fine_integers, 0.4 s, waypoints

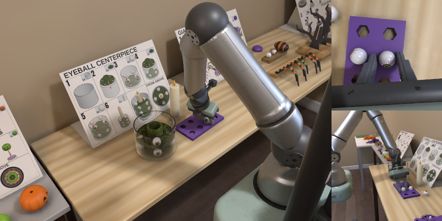R 446 -116 27, 10 -43 -90, -97 -23 0, 35. Base. Camera -196 608 788, 63 -50 -60, -64 -76 -4
44578,-11556,2725,22072,-17383,5132,3501,0,0,0

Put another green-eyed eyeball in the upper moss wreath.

44480,-11890,3377,24179,-19600,938,3498,6,10,0
